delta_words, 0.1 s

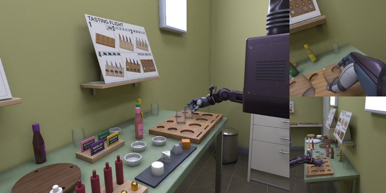R 229 261 981, -76 54 -36, -42 0 91, 32, tips 13 5 105, 13 61 105, 5 38 53, -9 36 46, -19 36 42. Base. Camera 1178, -1 18 98, 100 4 0

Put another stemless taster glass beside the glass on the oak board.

R right 0 tipaway 0 close 15t501517499i501485496m500500500r500500500l500500500 B500500500
